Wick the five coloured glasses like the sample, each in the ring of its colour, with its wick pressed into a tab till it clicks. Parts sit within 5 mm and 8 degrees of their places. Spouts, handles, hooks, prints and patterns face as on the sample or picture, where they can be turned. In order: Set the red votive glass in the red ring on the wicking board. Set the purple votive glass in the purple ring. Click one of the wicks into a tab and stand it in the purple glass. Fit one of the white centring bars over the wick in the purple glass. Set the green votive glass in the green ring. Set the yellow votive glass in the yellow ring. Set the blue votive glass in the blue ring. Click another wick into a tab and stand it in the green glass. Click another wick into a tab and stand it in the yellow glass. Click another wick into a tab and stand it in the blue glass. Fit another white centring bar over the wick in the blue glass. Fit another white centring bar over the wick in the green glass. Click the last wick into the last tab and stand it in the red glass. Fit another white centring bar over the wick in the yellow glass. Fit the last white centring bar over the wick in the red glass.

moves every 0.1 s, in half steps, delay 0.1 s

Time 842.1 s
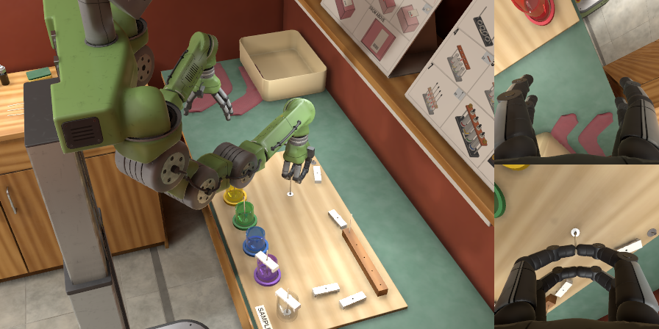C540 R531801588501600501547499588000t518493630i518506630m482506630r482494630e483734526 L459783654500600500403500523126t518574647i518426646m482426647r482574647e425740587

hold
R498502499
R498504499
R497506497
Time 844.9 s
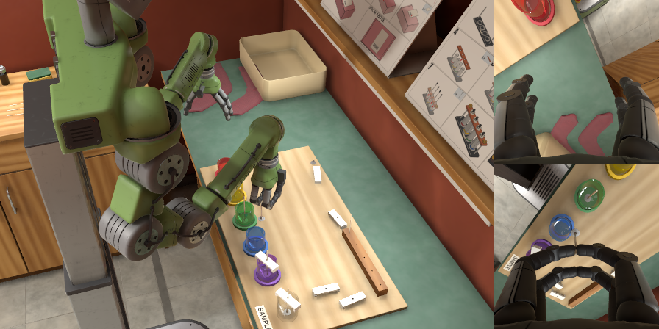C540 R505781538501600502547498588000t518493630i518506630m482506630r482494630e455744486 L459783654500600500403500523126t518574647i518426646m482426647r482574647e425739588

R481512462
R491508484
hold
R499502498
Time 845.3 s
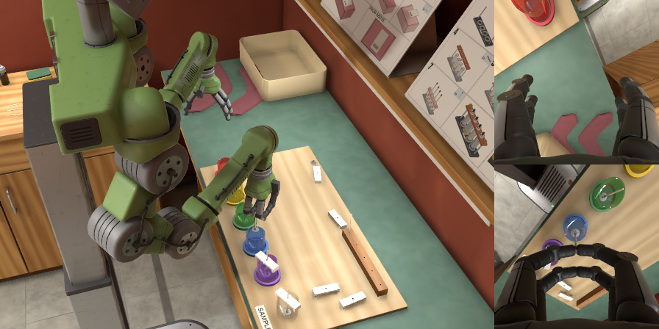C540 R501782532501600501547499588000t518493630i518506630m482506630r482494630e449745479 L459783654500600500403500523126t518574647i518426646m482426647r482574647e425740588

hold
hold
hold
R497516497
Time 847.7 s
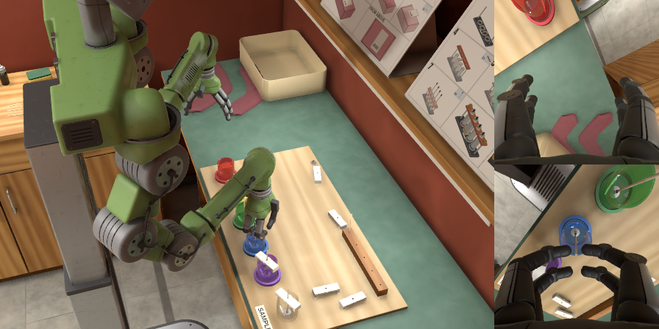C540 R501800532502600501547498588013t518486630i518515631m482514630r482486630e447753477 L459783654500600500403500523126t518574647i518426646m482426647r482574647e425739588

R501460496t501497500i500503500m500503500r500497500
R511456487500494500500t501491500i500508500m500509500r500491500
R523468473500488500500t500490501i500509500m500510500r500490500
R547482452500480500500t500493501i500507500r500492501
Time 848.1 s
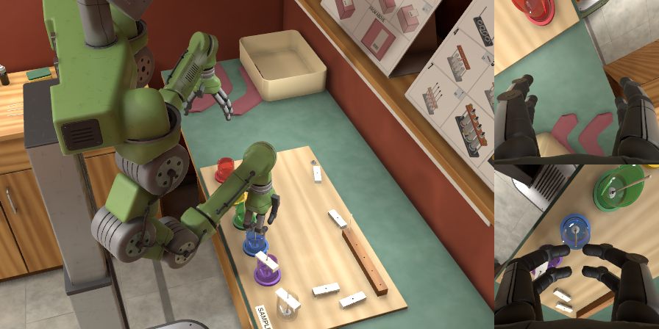C540 R503793530502600502545498589023t519480630i518519631m482519630r482481630e448750478 L459783654500600500403500523126t518574647i518426646m482426647r482574647e425739588

R562496433498472501500t500497500
R572504424498466501500
R576508422498462501500
R578512422498460499500
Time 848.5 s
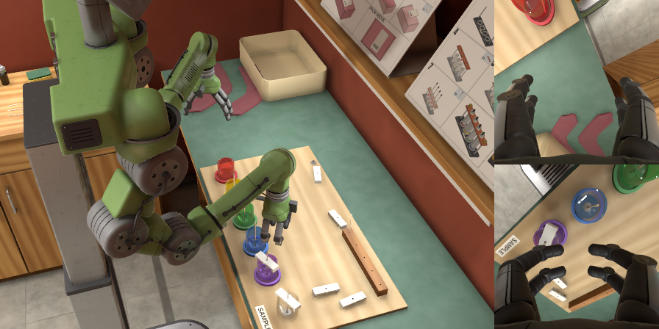C540 R514792519500600502529498596033t519475631i518524631m482524630r482476631e450748478 L459783654500600500403500523126t518574647i518426646m482426647r482574647e425739588

R576514424498460499500
R572522425498462499500
R571530426499462498500
R564548434499464498500e539498497
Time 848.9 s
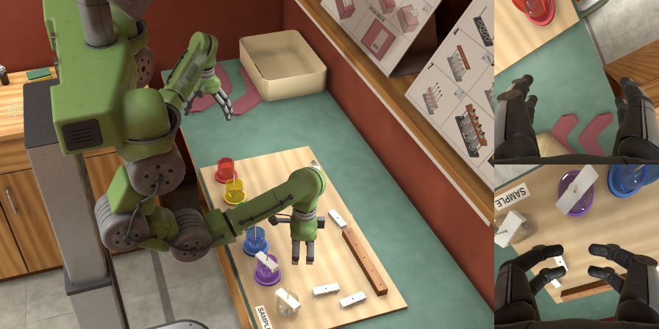C540 R531796502500600501499499600033t519475630i518524631m482524630r482476631e460747479 L459783654500600500403500523126t518574647i518426646m482426647r482574647e425739588

R553560445498468499500e534504497
R533562464497476497500
R515556481499484496500
R503536495499492498500
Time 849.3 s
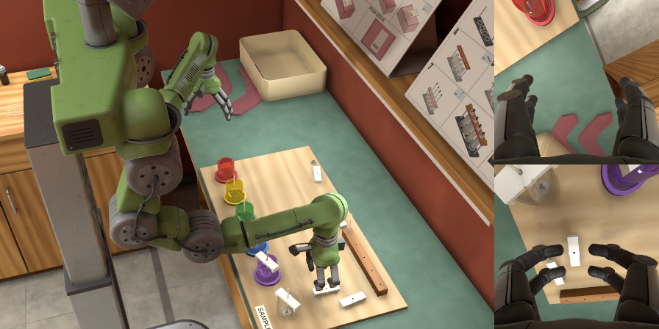C540 R541808492500600500478500598033t519475630i518524631m482524630r482476631e465749478 L459783654500600500403500523126t518574647i518426646m482426647r482574647e425739587

R499516498
hold
R498500501
hold
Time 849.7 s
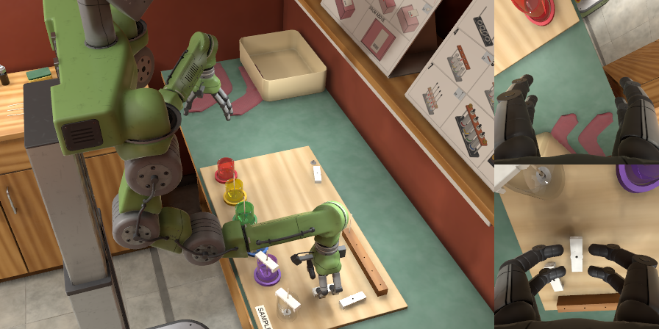C540 R541811492500600500476500597033t519475630i518524631m482524630r482476631e465749478 L459783654500600500403500523126t518574647i518426646m482426647r482574647e425739587

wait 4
R498500499
hold
hold
hold
R499516498
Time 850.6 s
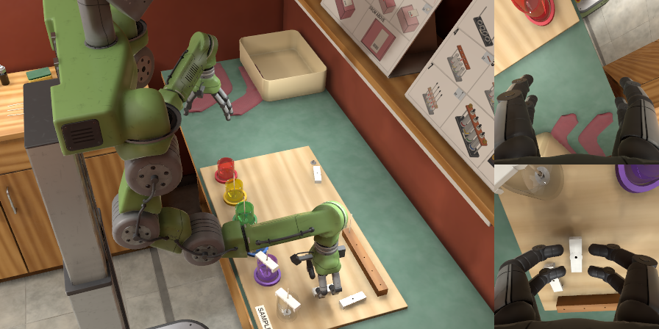C540 R541812492500600500476500597033t519475630i518524631m482524630r482476631e465749478 L459783654500600500403500523126t518574647i518426646m482426647r482574647e425739587

R499532498t500504500i500497500m500498500r500503500
R499536496t500506500i500495500m500495500r500505500
R499528498i500495500r500505500
R498516499t500503500i500495500m500495500r500505500
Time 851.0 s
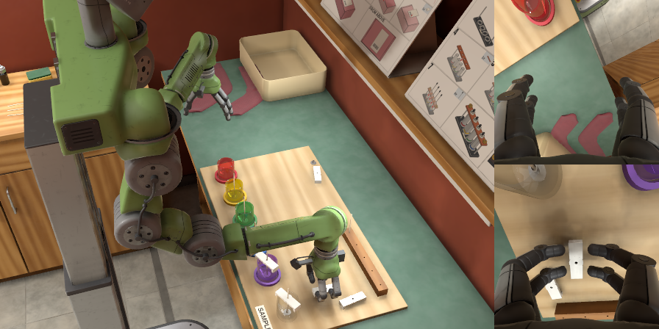C540 R541817492500600500476500597028t519479630i518522631m482523630r482478631e465751478 L459783654500600500403500523126t518574647i518426646m482426647r482574647e425739587

R498506499t500502500i500495500m500495500r500505500
Ri500495500m500495500r500505500
Rt500503500i500495500m500495500r500505500
Rt500499499i500498499m500499499r500502498
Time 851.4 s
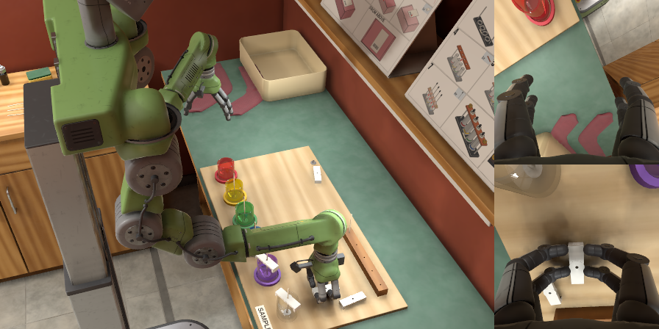C540 R541819492500600500476500597018t519482631i518516631m482517631r482483631e465752478 L459783654500600500403500523126t518574647i518426646m482426647r482574647e425739587

R498500499500498500500t500502498i500495497m500495497r500506496
hold
Rt500502499i500496498r500506497
R499498498i500496498
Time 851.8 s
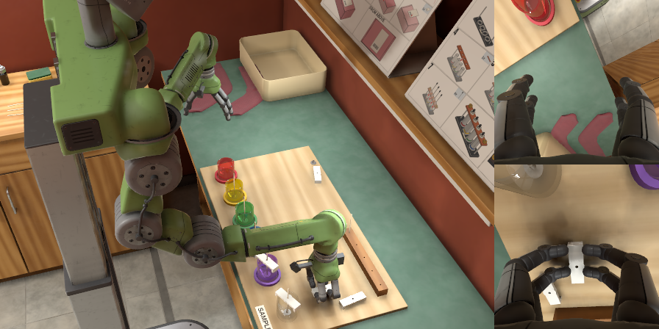C540 R541819492500600500476500597017t519482630i518515630m482516630r482483630e465752478 L459783654500600500403500523126t518574647i518426646m482426647r482574647e425739588

R499482498500504500500t500502499i500495498m500494498r500507497
R498462501500508500500t500503499i500494497m500493497r500508496
R490432507500518500500i500493497r500509496
R480410516500530500500t500504498i500492496m500493496r500510495
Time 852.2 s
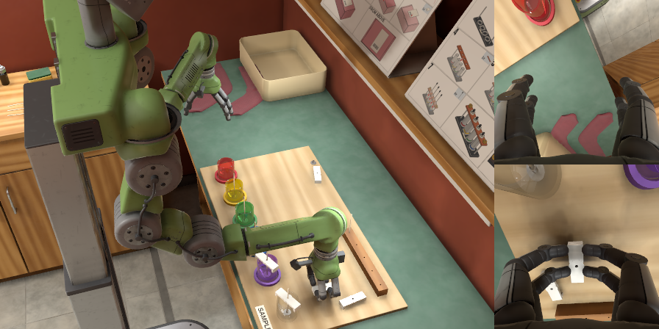C540 R541815492500600500478500598017t519482630i518515630m482516630r482483631e465751478 L459783654500600500403500523126t518574647i518426646m482426647r482574647e425739588

R463404531500540500500m500492496r500511495
R447412548500546500500i500491496m500491496
R434430560500548500500
R426444569502550501500r500511494
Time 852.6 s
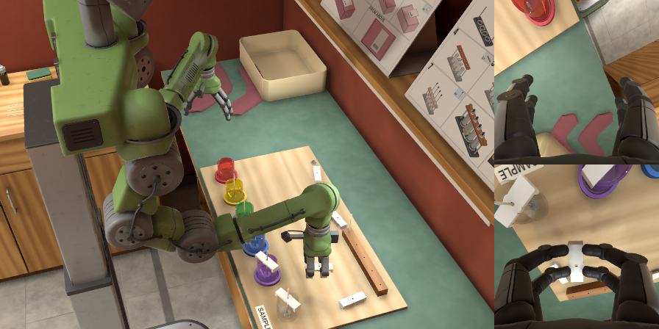C540 R533796500501600500508500600017t519483630i518515630m482516630r482483631e458746479 L459783654500600500403500523126t518574647i518426646m482426647r482574647e425739587

R419462575502552501500i500491495
R416472578501552502500
R414476578501552502500
R414478578501550502500e479496498
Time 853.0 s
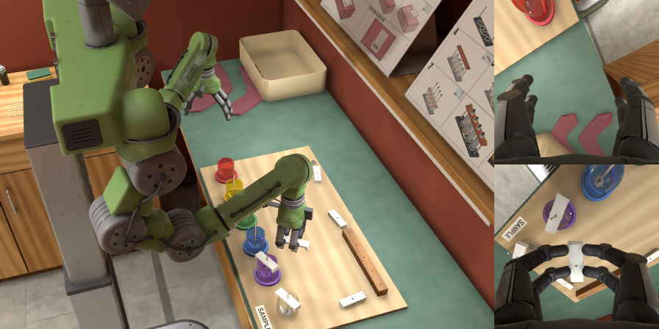C540 R519789513501600500538500592017t519483630i518515630m482515630r482483631e452747478 L459783654500600500403500523126t518574647i518426646m482426647r482574647e425739588

R414482578502546501500e483490499
R417486575502544501500e487484499 Le500500500
R429496564502536501500e492496502
R445504549501526502500e497504505
